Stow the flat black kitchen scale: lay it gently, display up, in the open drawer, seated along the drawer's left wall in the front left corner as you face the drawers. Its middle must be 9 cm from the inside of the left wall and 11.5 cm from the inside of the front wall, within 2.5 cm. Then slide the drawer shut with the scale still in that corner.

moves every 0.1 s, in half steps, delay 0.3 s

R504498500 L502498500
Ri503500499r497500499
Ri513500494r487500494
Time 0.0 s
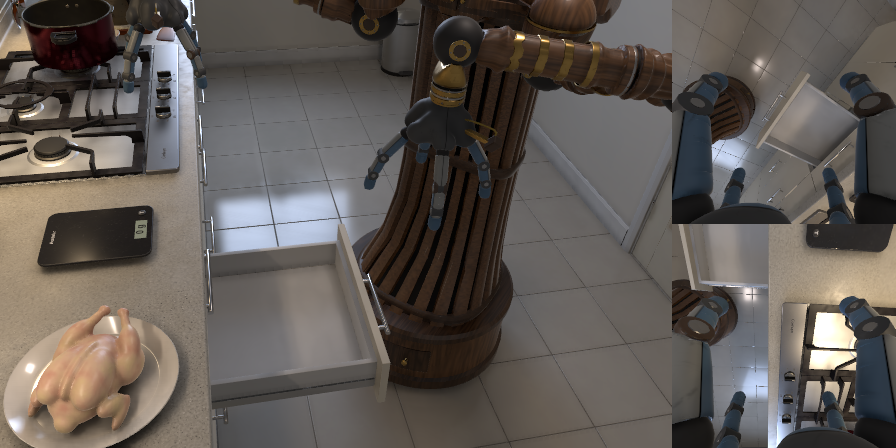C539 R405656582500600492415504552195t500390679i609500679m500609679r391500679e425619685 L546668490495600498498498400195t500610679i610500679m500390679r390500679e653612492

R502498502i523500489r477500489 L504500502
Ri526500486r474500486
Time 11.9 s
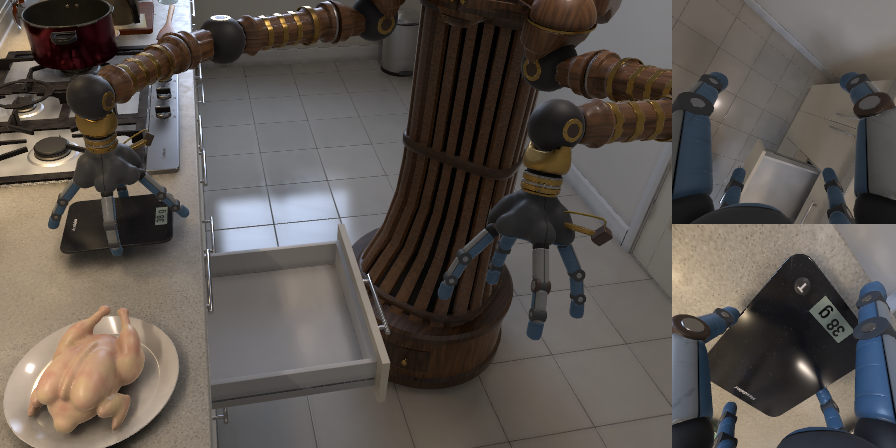C539 R390703505500600500518500402163t500408680i631500670m500590680r372500670e437643599 L573678426487591460501460408195t500610679i610500679m500390679r390500679e678624497

Rr505500502
Rr504500502
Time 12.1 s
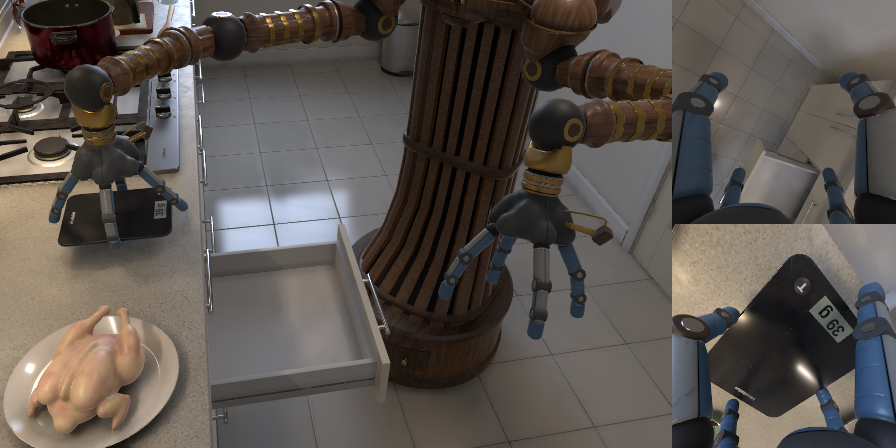C539 R391699505500600500518500402163t500408680i630500670m500590680r376500673e438641599 L574678426487591460501460408195t500610679i610500679m500390679r390500679e679624497

hold
hold
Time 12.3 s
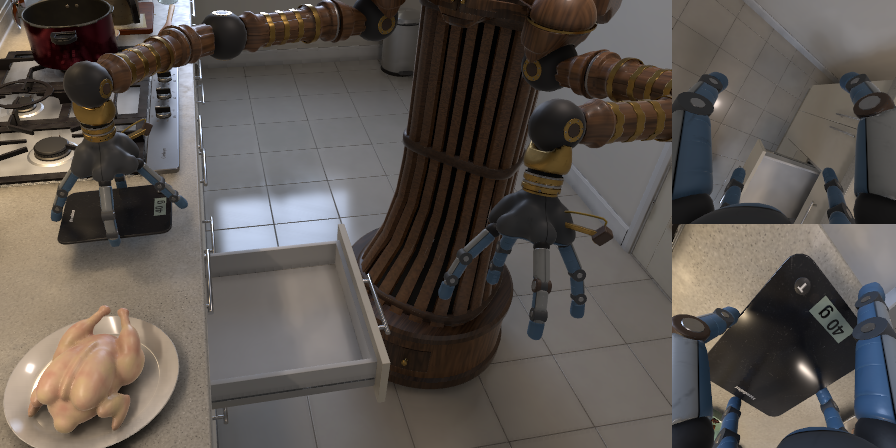C539 R391698505500600500518500402163t500408680i630500670m500590680r380500675e438640599 L573678426487591460501460408195t500610679i610500679m500390679r390500679e679624497

hold
R502496506
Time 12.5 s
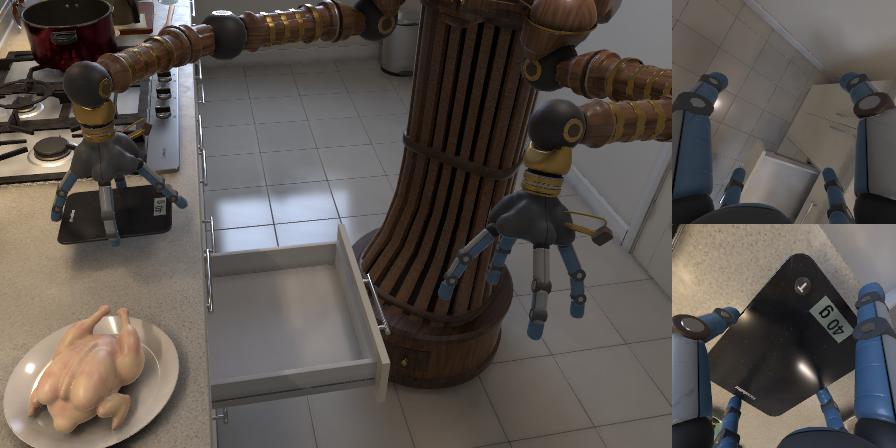C539 R391698505500600500518500402163t500408680i630500670m500590680r381500675e438640598 L573678426487591460501460408195t500610679i610500679m500390679r390500679e679624497

hold
hold
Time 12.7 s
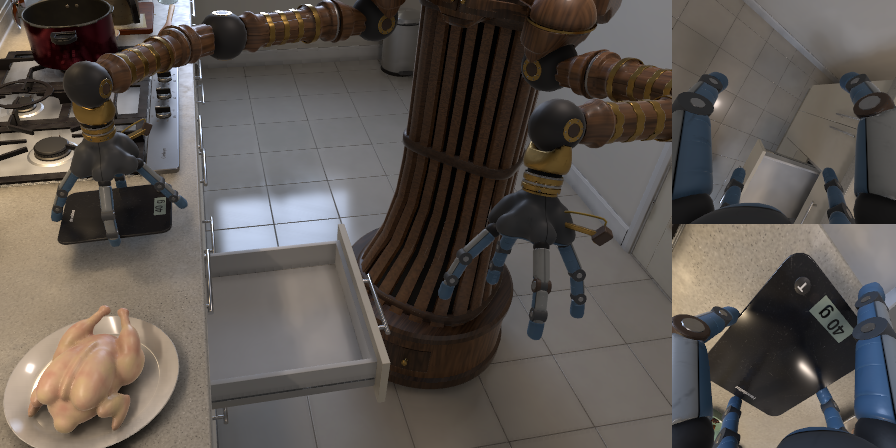C539 R391698505500600500518500402163t500408680i630500670m500590680r381500676e438640598 L573678426487591460501460408195t500610679i610500679m500390679r390500679e679624497

R504496504
hold
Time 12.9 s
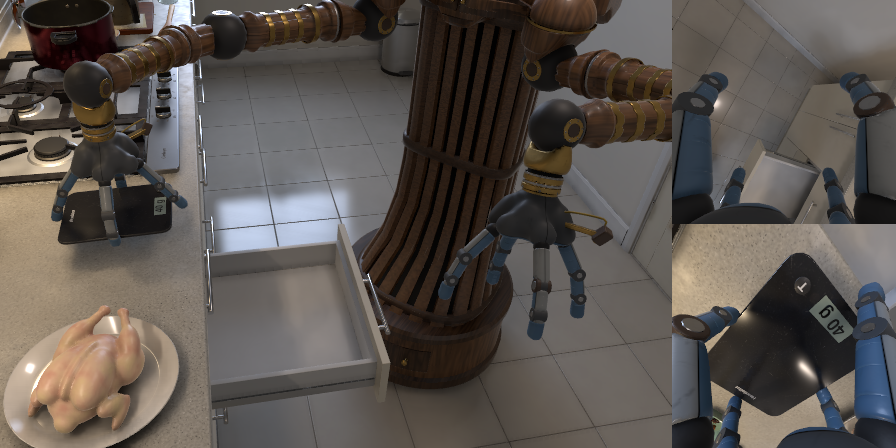C539 R391698505500600500518500402163t500408680i630500670m501590680r381500676e438640599 L573678426487591460501460408195t500610679i610500679m500390679r390500679e679624497

hold
R518496501
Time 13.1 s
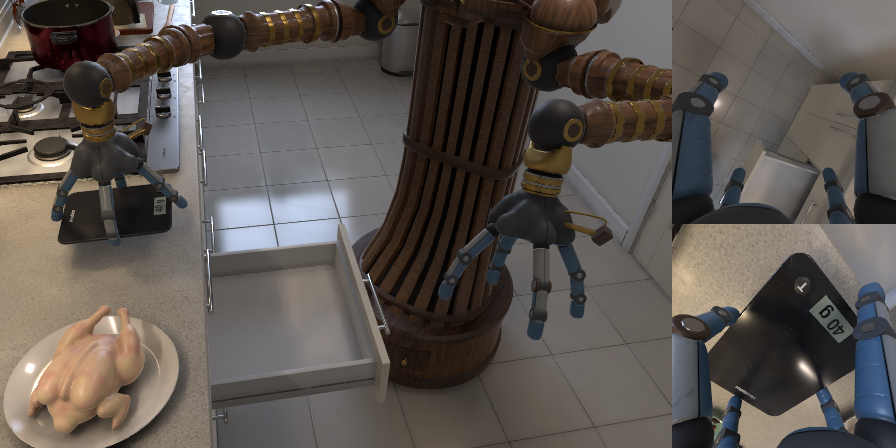C539 R391698505500600500518500402163t500408680i630500670m500590680r381500676e438640599 L573678426487591460501460408195t500610679i610500679m500390679r390500679e679624497

R544496498e496498504
R571494494e493496515
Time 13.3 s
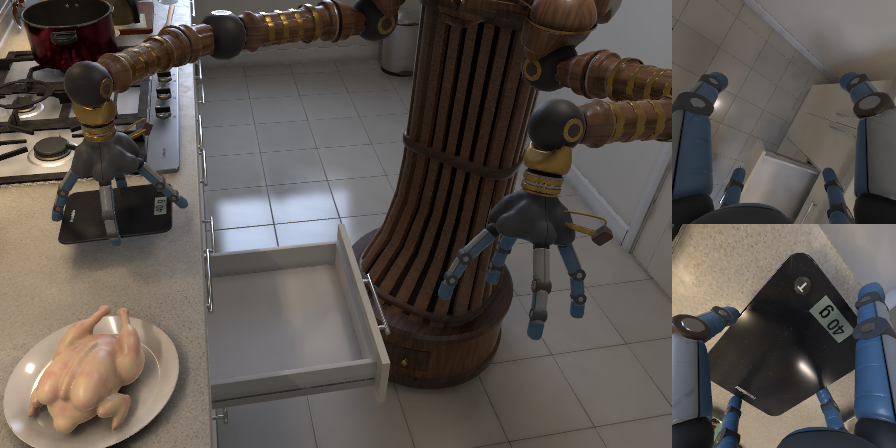C539 R391698506500600500518500402163t500408680i630500670m501590680r381500676e438640599 L573678426487591460501460408195t500610679i610500679m500390679r390500679e679624497

R589492491e493502511
R599496490e498506502
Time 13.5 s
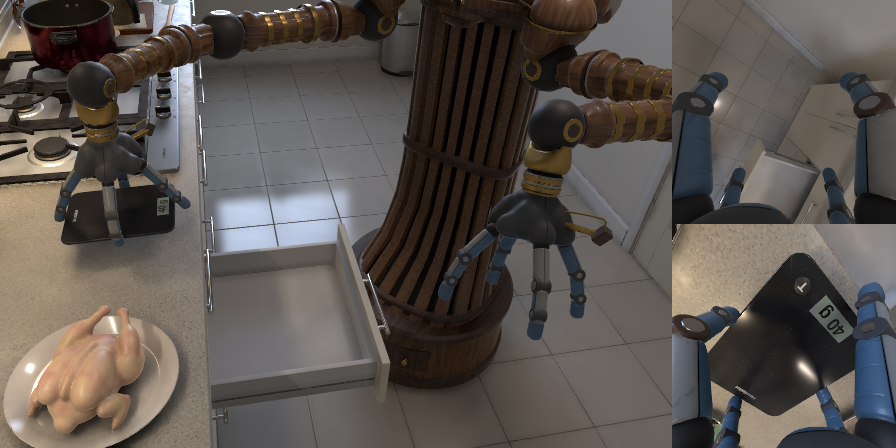C539 R393698505500600500518500402163t500408680i630500670m500590680r381500676e437640600 L573678426487591460501460408195t500610679i610500679m500390679r390500679e679624497

R603496486e502506494
R603496486e505506488
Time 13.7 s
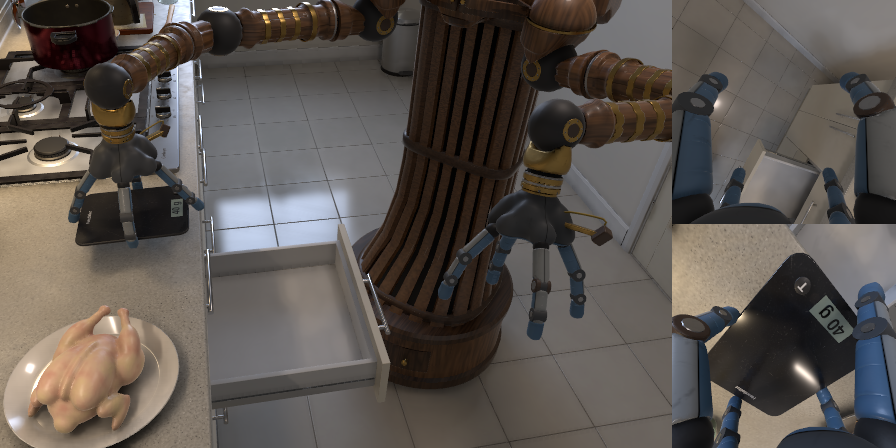C539 R402698504499600499518500402163t500408680i630500670m500590680r381500676e435639603 L573678426487591460501460408195t500610679i610500679m500390679r390500679e679624497

R603496486e510504481
R603496488e512508481
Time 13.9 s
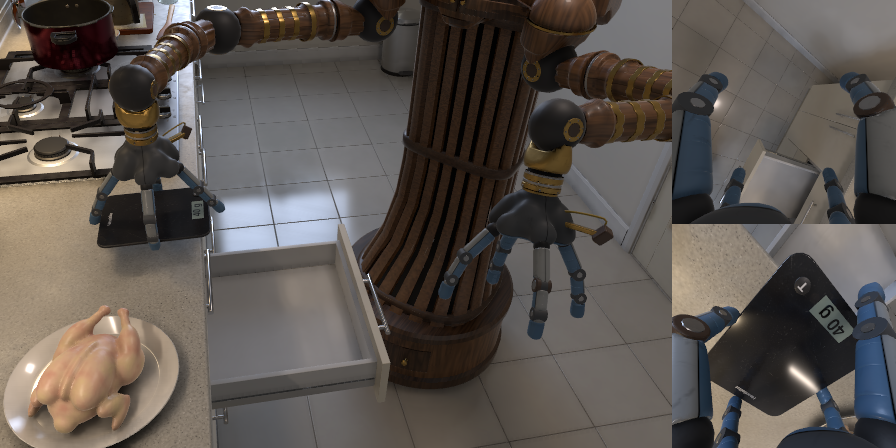C539 R413698502499600499518500402163t500408680i630500670m501590680r381500676e434639605 L574678426487591460501460408195t500610679i610500679m500390679r390500679e679624497

R603494488e514510477
R603494486e519500469
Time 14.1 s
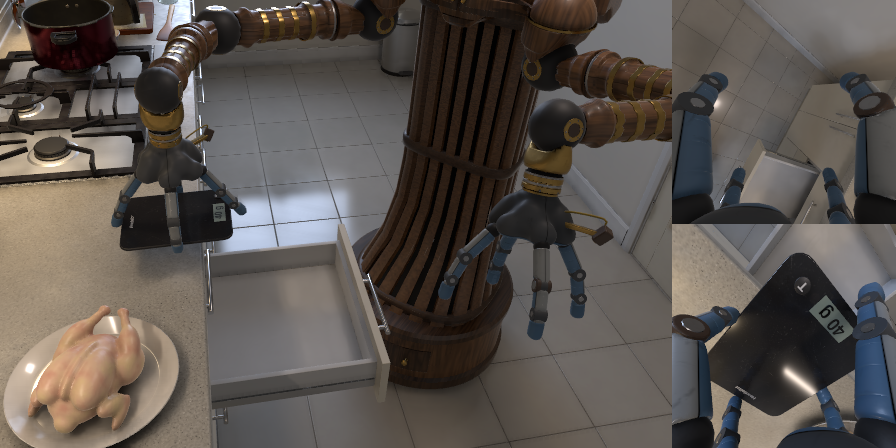C539 R425698501499600499518500402163t500408680i630500670m501590680r381500676e434640605 L573677426487591460501460408195t500610679i610500679m500390679r390500679e679624497

R603496486e521504468 L500498504
R601496486500498498500e523506464
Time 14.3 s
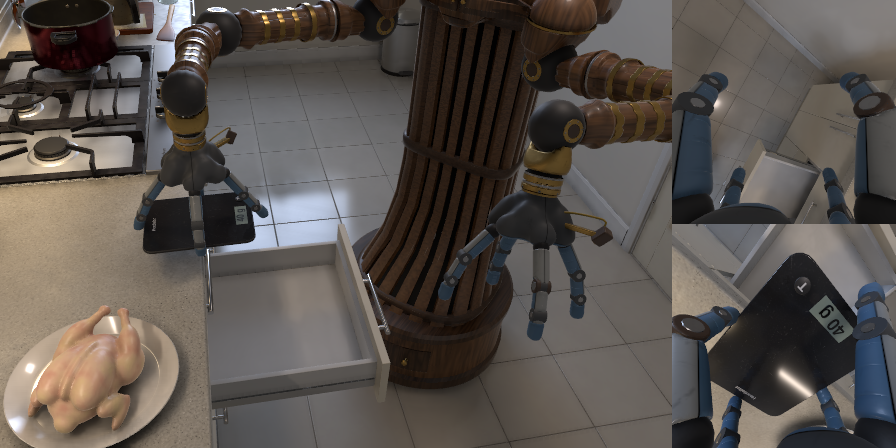C539 R436698499499600499518500402163t500408680i630500670m501590680r381500676e435640604 L573678426487591460501460408195t500610679i610500679m500390679r390500679e678624497

R599500488m498447493e525506462
R595516490e525514462
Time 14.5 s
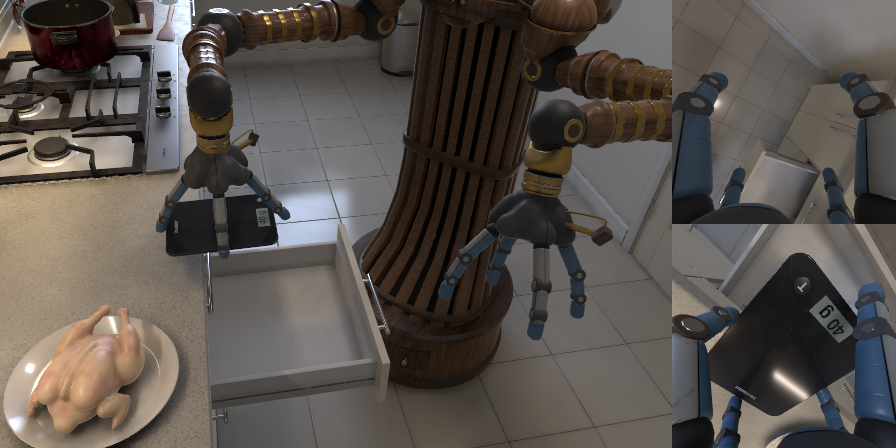C539 R448698497499600499518500402163t500408680i630500670m501590680r381500676e436640602 L573678426487591460501460408195t500610679i610500679m500390679r390500679e678624497

R587538491e523524466
R569562494e518534473
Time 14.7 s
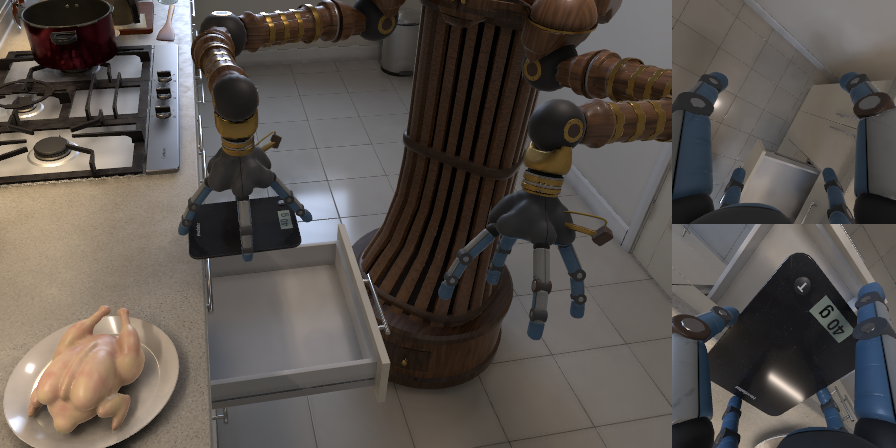C539 R459698496499600500518500402163t500408680i630500670m501590680r381500676e438640599 L573678426487591460501460408195t500610679i610500679m500390679r390500679e678624497

R545582496e514548479 Le494508496
R520592500e509556487 Le494504496
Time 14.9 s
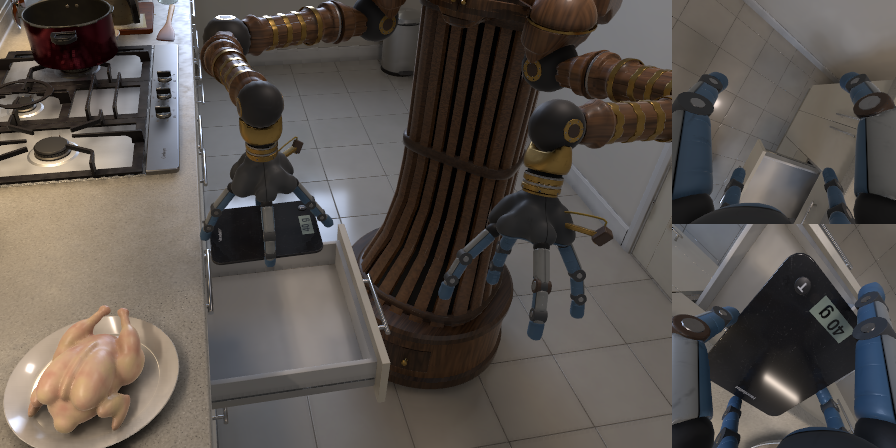C539 R470701494499600500518500402163t500408680i630500670m500590680r381500676e440641595 L574678426487591460501460408195t500610679i610500679m500390679r390500679e678624497

R506596500e504560496
R502598504e504558498
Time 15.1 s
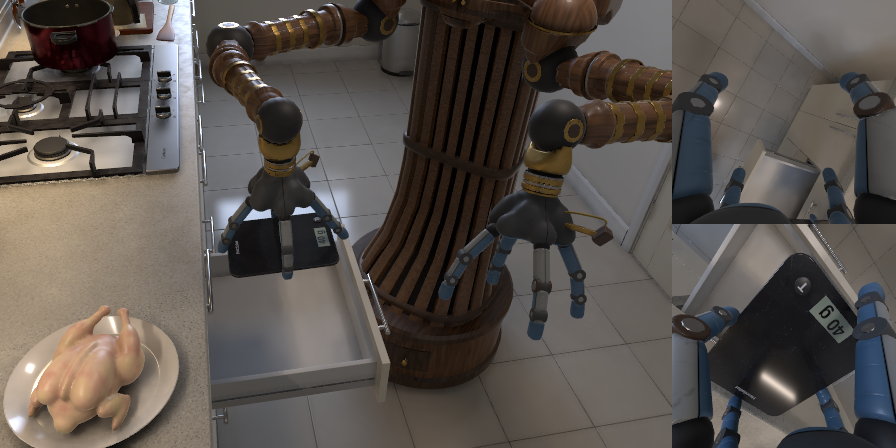C539 R477710493499600500518500402163t500408680i630500670m500590680r381500676e442644593 L574678426486591460501460408195t500610679i610500679m500390679r390500679e678624497

R502598504e506556498
R500598502e511556493
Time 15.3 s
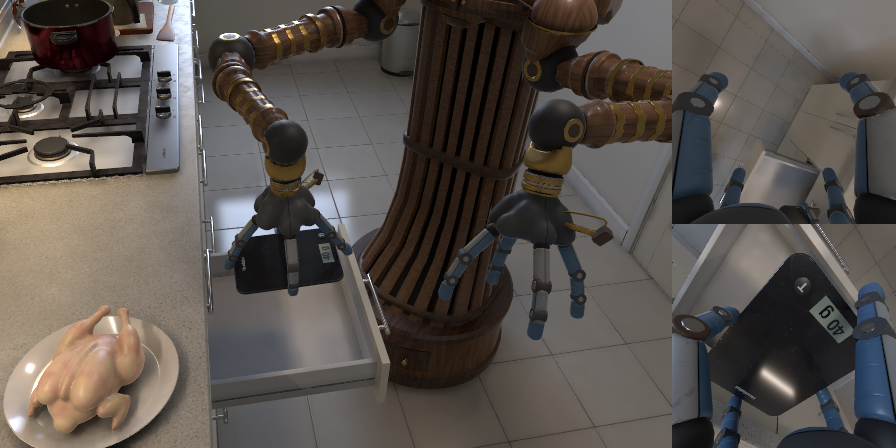C539 R478721493500600500518500402163t500408680i630500670m500590680r381500676e443650592 L573678426486591460501460408195t500610679i610500679m500390679r390500679e678624497

R500598502e513554493
R500596504e512554497
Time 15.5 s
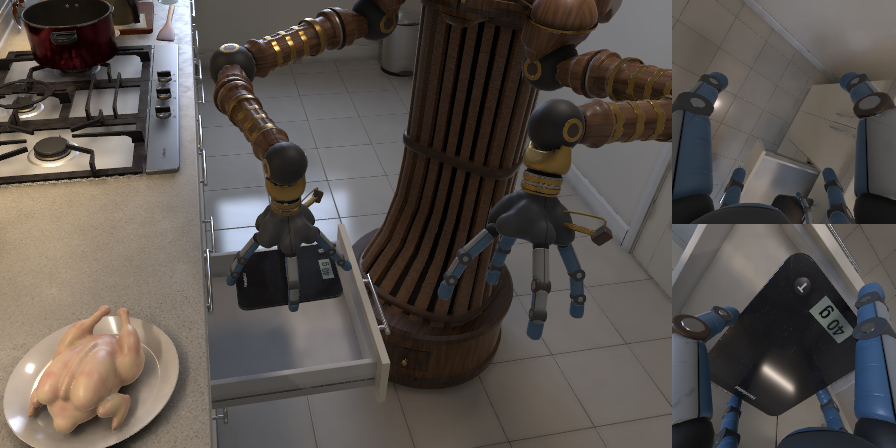C539 R478732493500600500518500402163t500408680i630500670m500590680r381500676e443657592 L573678426487591460501460408195t500610679i610500679m500390679r390500679e678624497

R500596504e517556493
R500596504e519554494
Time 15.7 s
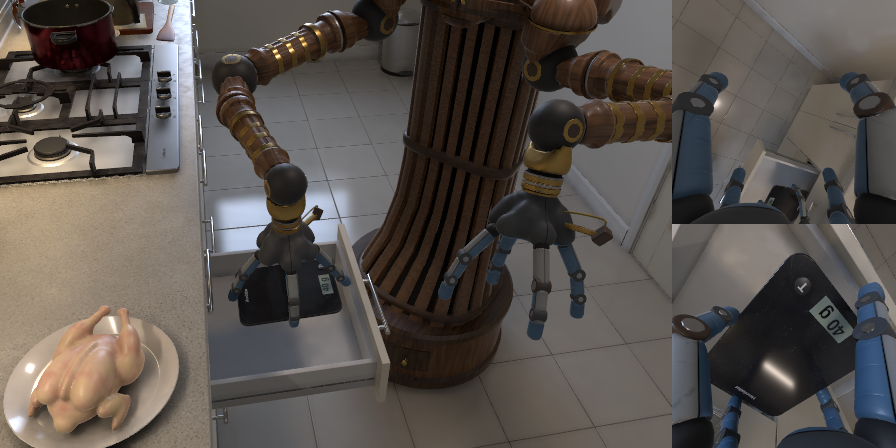C539 R478744493500600500518500402163t500408680i630500670m500590680r381500676e444663592 L573678426487591460501460408195t500610679i610500679m500390679r390500679e678624497

R500592502e521552494
R500576502e521546492
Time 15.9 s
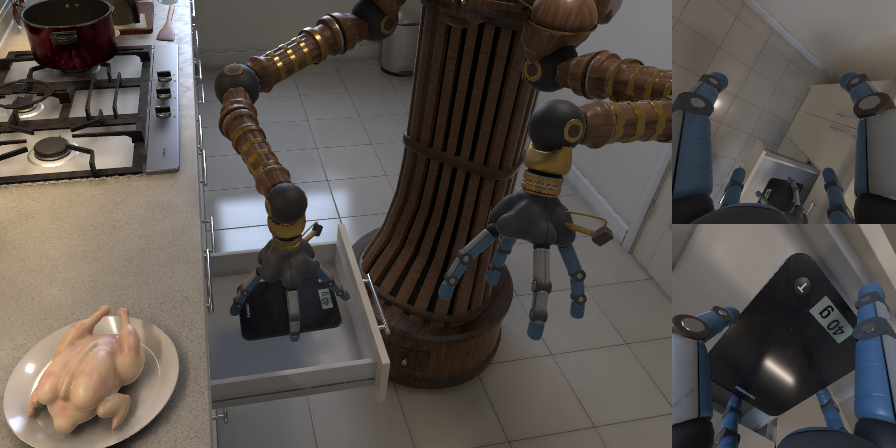C539 R478755493500600500519500402163t500408680i630500670m500590680r381500676e445669591 L573678426487591460501460408195t500610679i610500679m500390679r390500679e678624497

R500558502e519536492
R500540504e515526491
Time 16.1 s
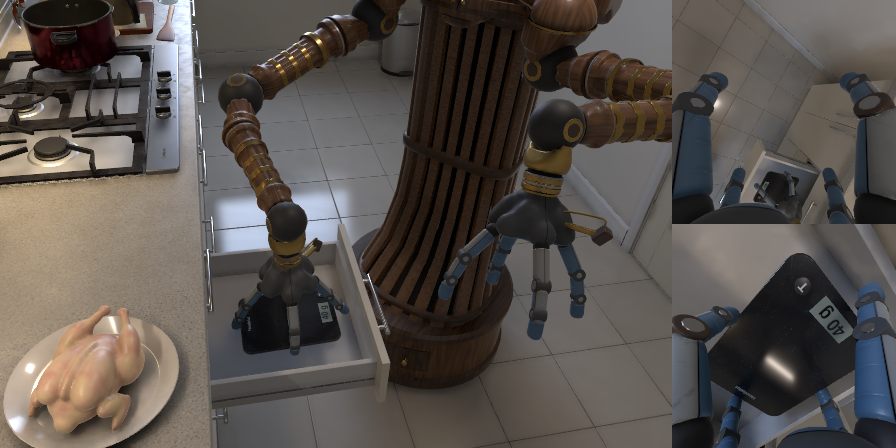C539 R478767493500600500519500402163t500408680i630500670m500590680r381500676e447675591 L573678426487591460501460408195t500610679i610500679m500390679r390500679e678624497

R500526504e510516495
R500514502e508510495
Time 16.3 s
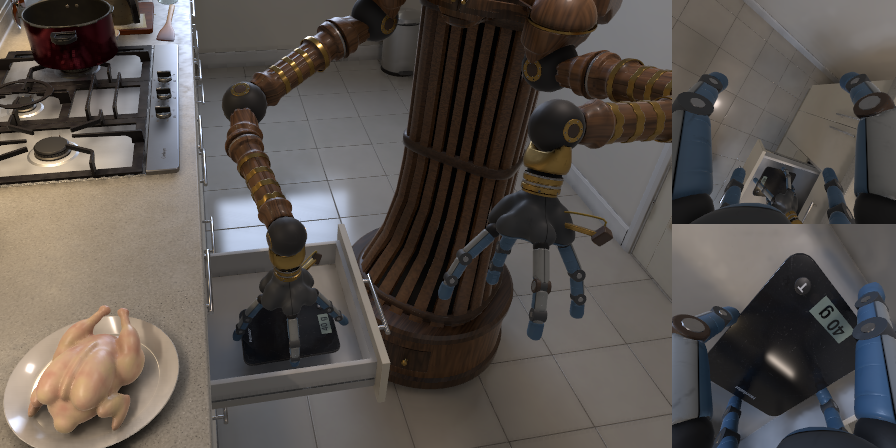C539 R478775493500600500519500402163t500408680i630500670m500590680r381500676e449680591 L573678426487591460501460408195t500610679i610500679m500390679r390500679e678624497

R500506502t500535499m499449495e509510493
R500504502t500517501m499475501r502500501e506504495
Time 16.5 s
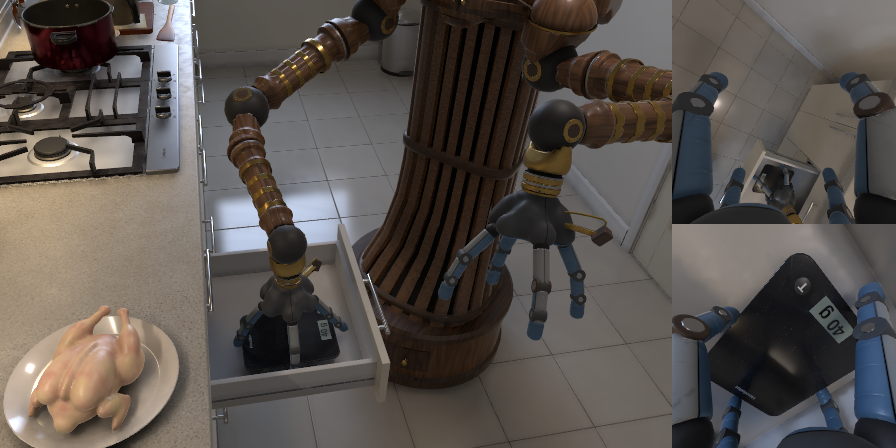C539 R478780493500600500519500402163t500408680i630500671m500590680r381500676e450683591 L573678426487591460501460408195t500610679i610500679m500390679r390500679e678624497

Rt500501500m500501500r501500500
Rt500499500r501500500
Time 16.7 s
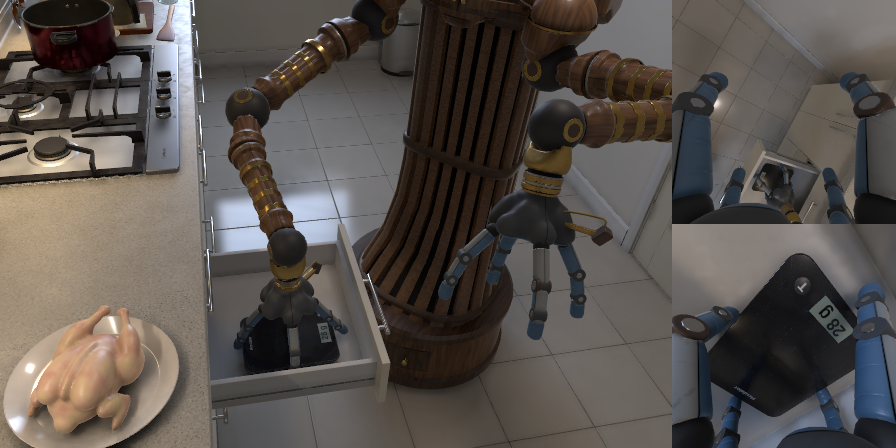C539 R478781493500600500519500402163t500407680i630500670m500590680r380500675e450684591 L573678426487591460501460408195t500610679i610500679m500390679r390500679e678624497

Rt500499500m500501500
Rt500499500m500501500r501500501
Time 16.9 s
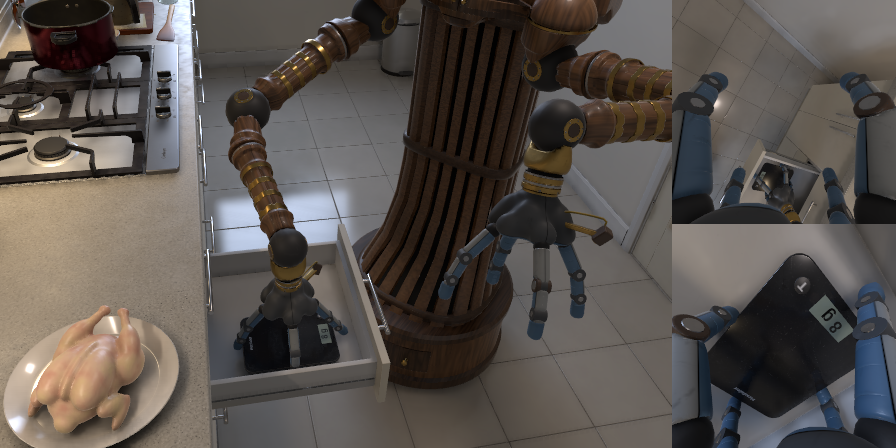C539 R479782493500600499518499402164t500407679i630500670m500590680r380500675e450684591 L574678426486591460501460408195t500610679i610500679m500390679r390500679e678624497

Rt500498501m500503501
Rt500493500i507500495m500510500r493500496
